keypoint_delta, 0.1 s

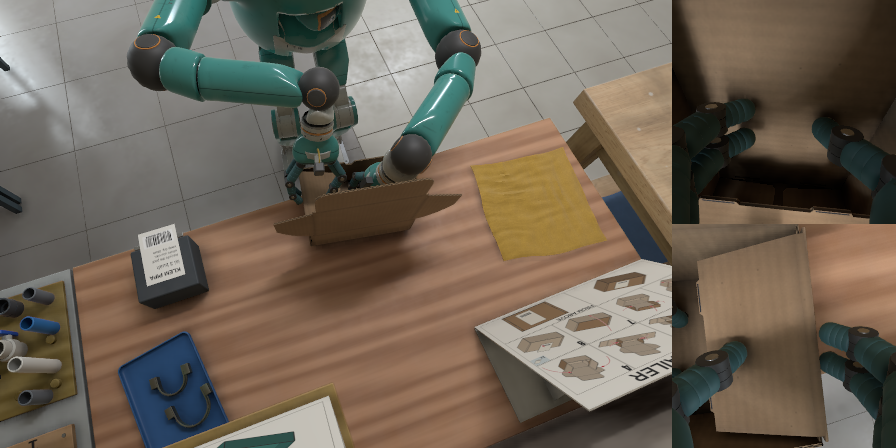R -38 779 368, -6 90 -43, -99 -12 -11, 50, tips 0 -35 145, 12 32 146, -12 32 147. L 61 843 372, -34 94 0, 17 7 -98, 39, tips 0 29 145, 12 -28 147, -12 -28 147. Base. Camera 1646, 1 93 36, 100 -1 0

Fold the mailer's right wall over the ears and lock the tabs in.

R497518500501491486518496487t500505500i500495500m500495500 L500515499501502495499499509t500506502i500497501m500500500 B500500500
